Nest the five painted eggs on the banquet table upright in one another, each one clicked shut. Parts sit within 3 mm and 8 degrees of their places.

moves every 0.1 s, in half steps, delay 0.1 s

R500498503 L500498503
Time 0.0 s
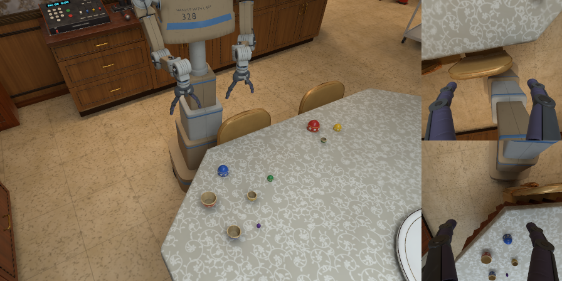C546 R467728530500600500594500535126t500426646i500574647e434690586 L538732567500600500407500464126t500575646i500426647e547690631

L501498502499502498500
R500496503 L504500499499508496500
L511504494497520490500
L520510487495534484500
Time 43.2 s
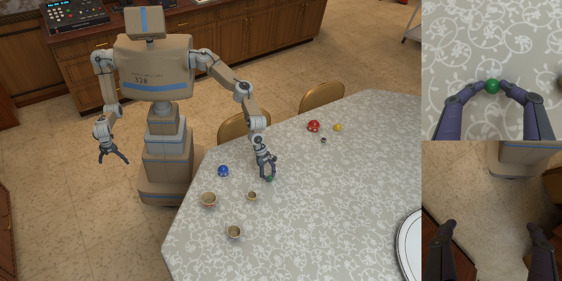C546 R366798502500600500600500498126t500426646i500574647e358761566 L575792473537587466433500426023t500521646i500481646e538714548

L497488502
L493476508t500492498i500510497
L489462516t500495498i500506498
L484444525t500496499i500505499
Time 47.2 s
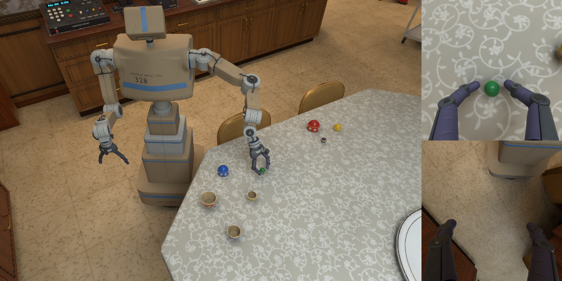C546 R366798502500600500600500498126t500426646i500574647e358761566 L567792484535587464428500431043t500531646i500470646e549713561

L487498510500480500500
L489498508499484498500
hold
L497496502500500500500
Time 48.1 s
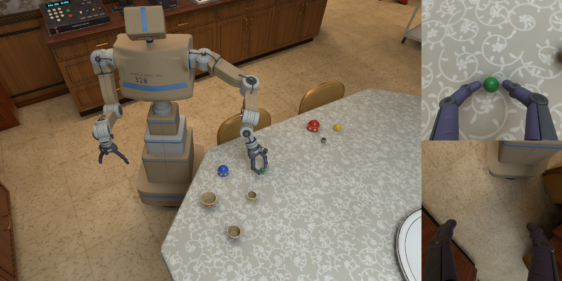C546 R366798502500600500600500498126t500426646i500574647e358761566 L565792485538587468435500424037t500527646i500473646e548714559

Lt500496500i500504500
Lt500496500i500504500
Lt500496500i500504500
Lt500496500i500504500
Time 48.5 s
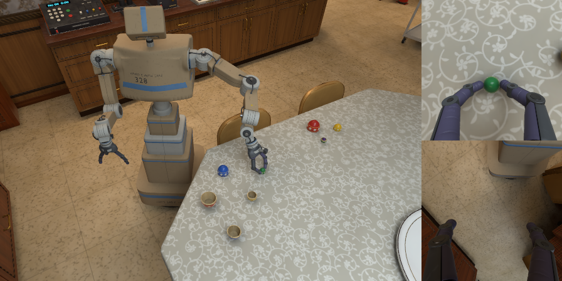C546 R366798502500600500600500498126t500426646i500574647e358761566 L566792485538587468435500424028t500523646i500478646e548714559

Lt500496500i500504500
Lt500499500i500502500
Lt500496499i500507498
Lt500494498i500512496
hold
L497492502t500492497i500512496
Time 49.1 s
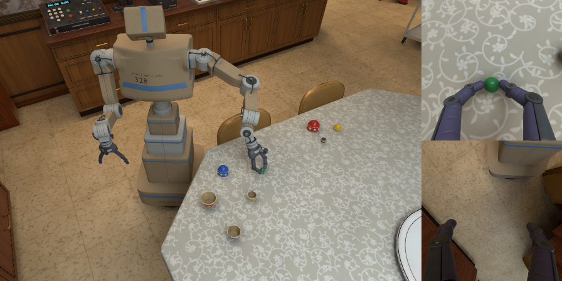C546 R366798502500600500600500498126t500426646i500574647e358761566 L566792485538587468435500424024t500521646i500480646e548714559

L497484502t500491497
L496468508i500512496
L491454514
L484434522i500513496
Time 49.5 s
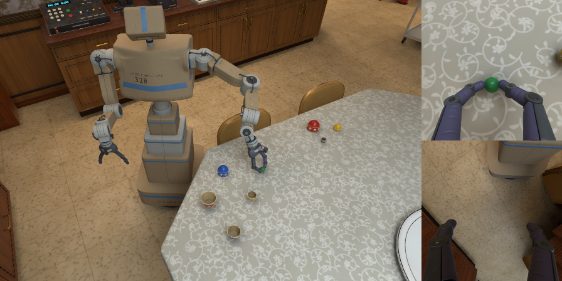C546 R366798502500600500600500498126t500426646i500574647e358761566 L565789486538586467435500424023t500520646i500480646e549712560

L482420526
L482412529e510460507
L482418526e507454502
L486434521e500454497
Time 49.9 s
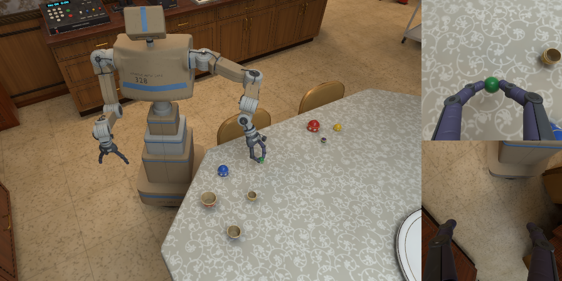C546 R366798502500600500600500498126t500426646i500574647e358761566 L562773491538586467435500424023t500520646i500480646e552706563

L491452514e499456496
L494472509e496470495
hold
hold
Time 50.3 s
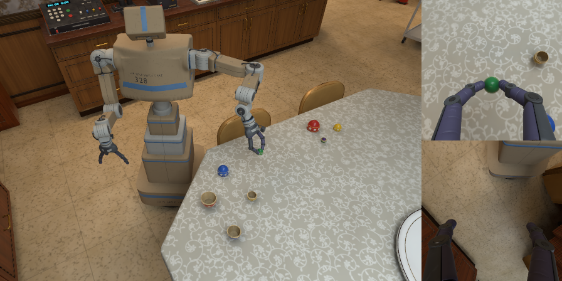C546 R366798502500600500600500498126t500426646i500574647e358761566 L560763494538586467435500424023t500520646i500480646e553697564

hold
hold
hold
B491503500
B477507500
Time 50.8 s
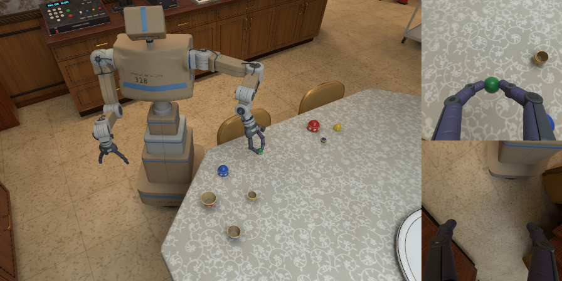C546 R366798502500600500600500498126t500426646i500574647e358761565 L560763494538587468435500424023t500520646i500480646e553697564

B463510500
B454513500
B453514500
B457512500
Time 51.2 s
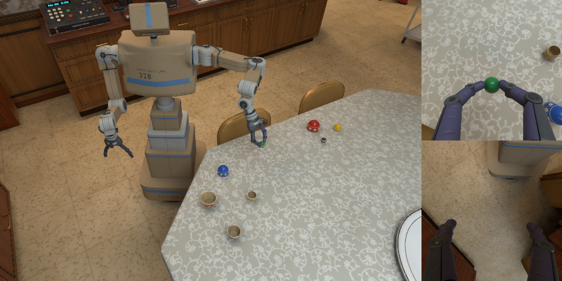C546 R370798516500600500600500498126t500426646i500574647e363761580 L565763509538586467435500424023t500520646i500480646e557697579

B468509500
B484505500
B494504500
B496507500
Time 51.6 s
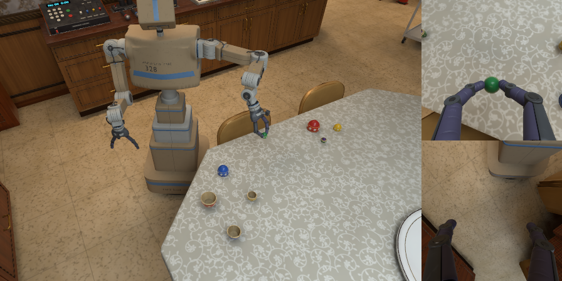C546 R375798530500600500600500498126t500426646i500574647e367760593 L569763522538586467435500424023t500520646i500480646e561697591

B492514500
B487522500
B484528500
B480534500
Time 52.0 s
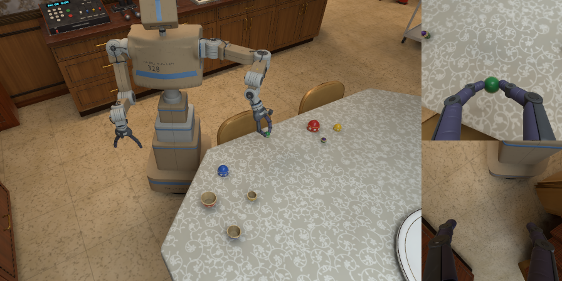C546 R380798533500600500600500497126t500426646i500574647e373761597 L574763525538587468435501424023t500520646i500480646e568697596

B477540500
B475543500
B473547500
B472548500
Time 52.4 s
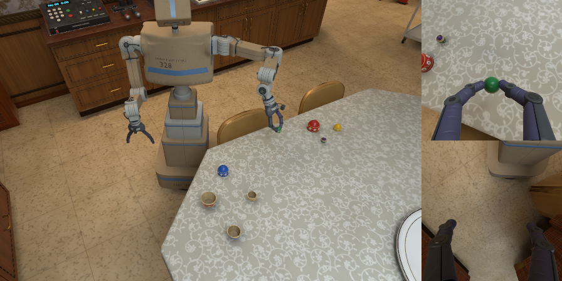C546 R398798542500600500600500498126t500426646i500574647e390761606 L592763534538587468435500424023t500520646i500480646e585697605

B470551501
B470550501
B470550500
B472549500
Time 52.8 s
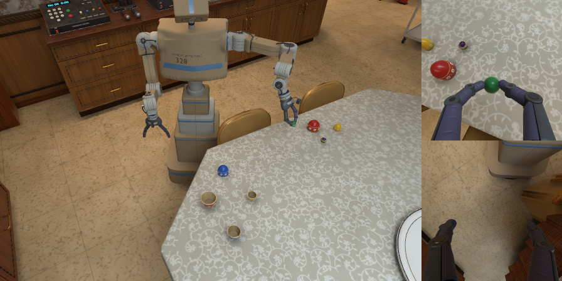C546 R420798554500600500600500498126t500426646i500574647e412761618 L614763547538587468435500424023t500520646i500480646e606697617

B474544500
B476540500
B479536500
B482531500
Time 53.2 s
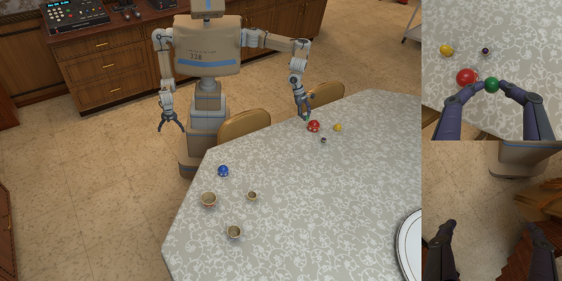C546 R439798566500600500600500498126t500426646i500574647e432760629 L634763558538587468435500424023t500520646i500480646e626697628

B486524500
B490517500
B494510500
hold
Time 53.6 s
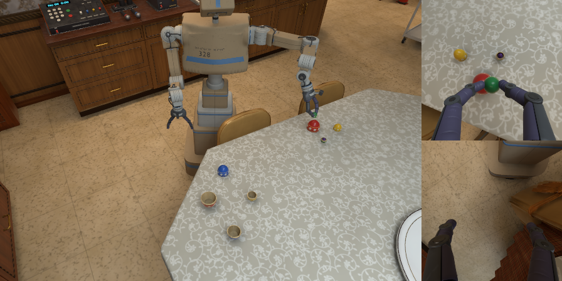C546 R451798572500600500600500498126t500426646i500574647e443760636 L645763564538587468435500424023t500520646i500480646e637697634

hold
L506510485500502500500 B500500500
L520526467500506500500
L529538456500510500500
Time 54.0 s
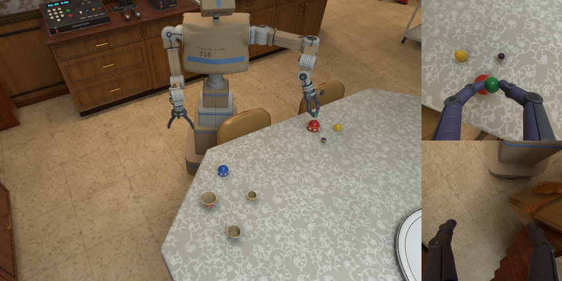C546 R451798572500600500600500498126t500426646i500574647e444760636 L646764563538587468435500424023t500520646i500480646e638697634

L530540450498512501500
L527540452497512500500
L523536460497510500500
L515534474497508500500
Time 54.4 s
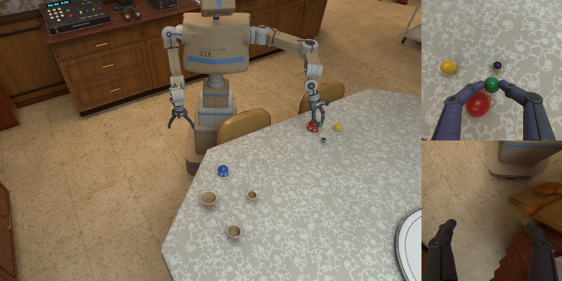C546 R452798572500600500600500498126t500426646i500574647e444761636 L653774552535587465429500430023t500520646i500480646e635701629

L510532483
L504524492
L500518497
L498508501
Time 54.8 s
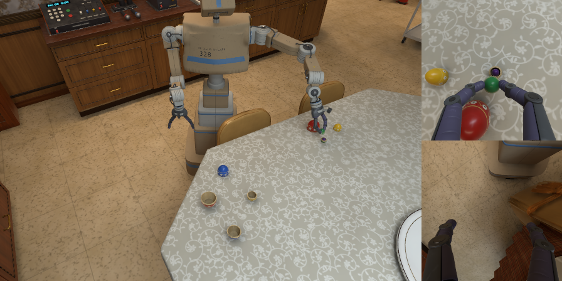C546 R452798572500600500600500498126t500426646i500574647e444761636 L656781548534587463427500432023t500520646i500480646e632704626

hold
hold
hold
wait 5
L500496497
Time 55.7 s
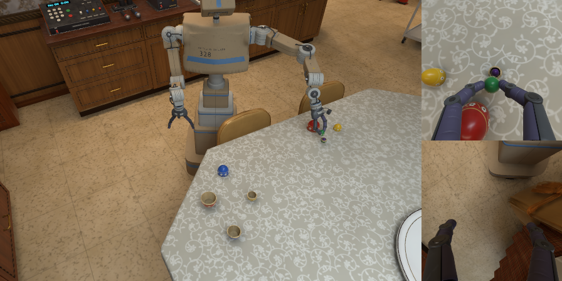C546 R452798572500600500600500498126t500426646i500574647e444761636 L656782547534586463427500432023t500520646i500480646e632705626

L504496489
L508496481
L510496477
L507504480
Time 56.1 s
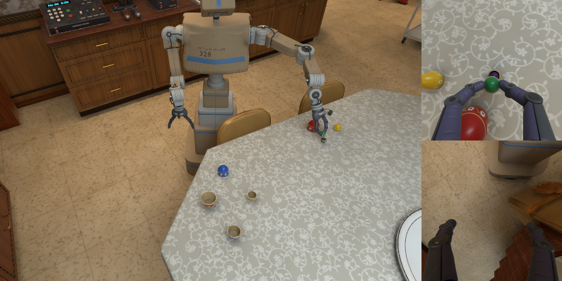C546 R452798572500600500600500498126t500426646i500574647e444761636 L657783545534587463427500432023t500520646i500480646e630705623

L505510484
L502512493
L498512501
L498510504
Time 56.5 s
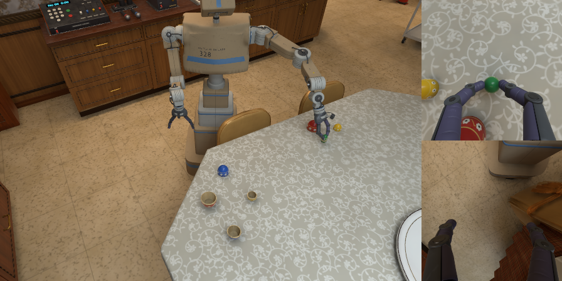C546 R452798572500600500600500498126t500426646i500574647e444761636 L659785541534587463427500432023t500520646i500480646e625707618

L498506504
hold
hold
L498502504t500489496i500516494
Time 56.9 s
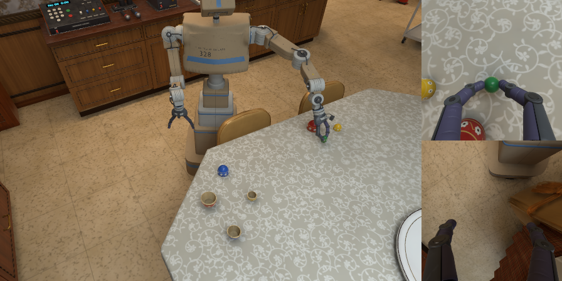C546 R452798573500600500600500498126t500426646i500574647e444761636 L659787541534586463427500432023t500520646i500480646e624708618

L498504504t500482492i500526488
L496508505t500477490i500533484
L496514505i500533484
L496518505
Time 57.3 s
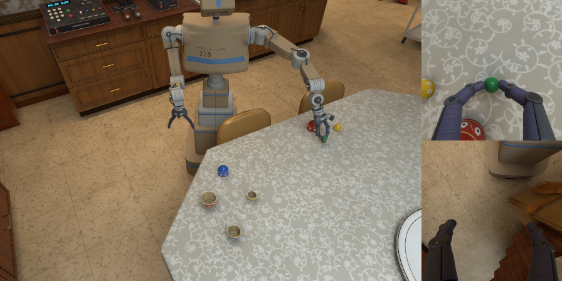C546 R452798573500600500600500498126t500426646i500574647e444760636 L659787541534586462427499432022t500519645i500481646e624709618

L496522505
L498522504
hold
hold
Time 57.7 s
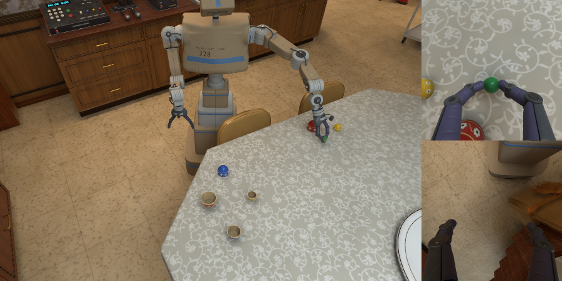C546 R451798573500600500600500498126t500426646i500574647e444760636 L659788540535586462427499432022t500519645i500480646e623710617

L499510506t500480492i500531486
L498500507t500484494i500526490
L499498506t500486495i500522491
L499494506t500488496i500520493
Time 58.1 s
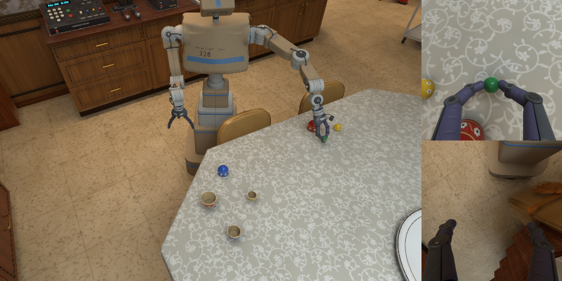C546 R452798572500600500600500498126t500426646i500574647e444760636 L659788540534586463427500432022t500519645i500480646e623709617

L496474505500506500500t500489496i500518494
L496454505500512500500t500490497i500516495
L492438506500522500500i500515495
L488434507500530500500t500491497i500514495
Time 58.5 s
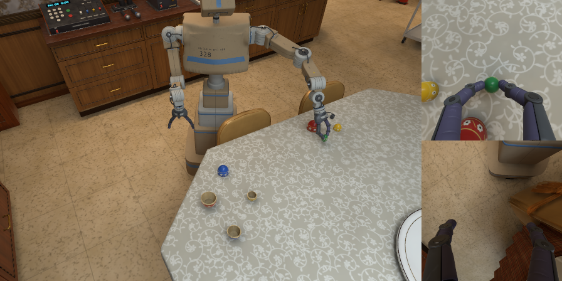C546 R452798572500600500600500498126t500426646i500574647e444761636 L659783541532586461424500435022t500519645i500481646e626706619

L482434506500534500500
L474440505500534500500i500513496
L462446503500536500500
L455454504500536500500
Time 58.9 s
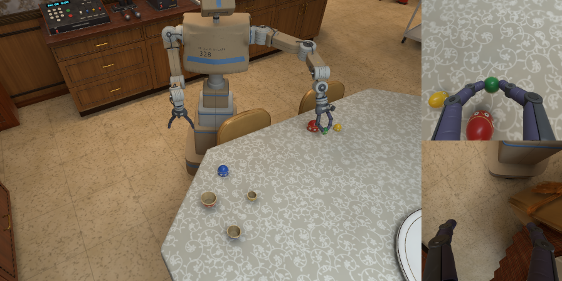C546 R452798573500600500600500498126t500426646i500574647e444761636 L655770541522586455410500456023t500520646i500480646e633699626

L448462507501536502500
L444472505501534502500
L441478504500534500500
L438482504500534500500
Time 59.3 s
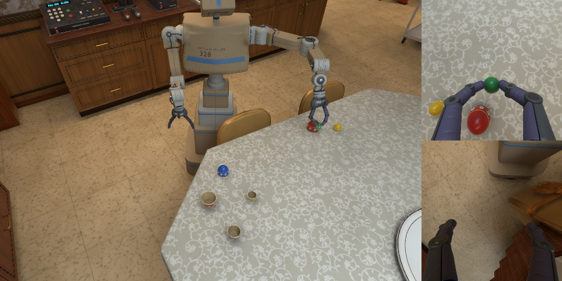C546 R452798572500600500600500498126t500426646i500574647e444761636 L644762541509587451402500482023t500520646i500480646e635696630

L435482504500536500500e497486500
L438484504500536500500e495476496
L445486504501528502500
L455490504501518502500
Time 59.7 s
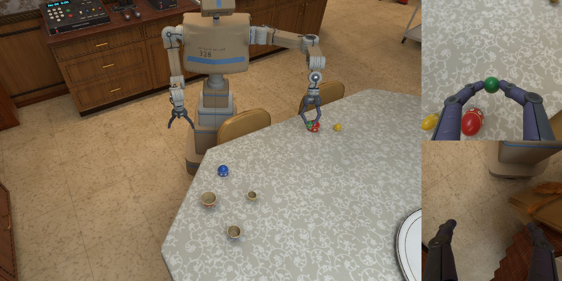C546 R452798572500600500600500498126t500426646i500574647e444761636 L631759542497586450400501508023t500520646i500480646e636692631

L472494503
L490496503498502501500
hold
L500496503
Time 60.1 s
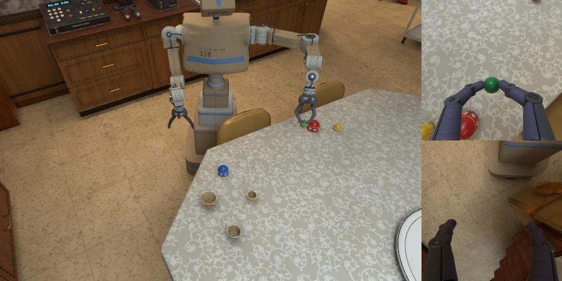C546 R452798572500600500600500498126t500426646i500574647e444760636 L624758542492586450401500516023t500520646i500480646e635692631

hold
hold
B501498500
B505491498
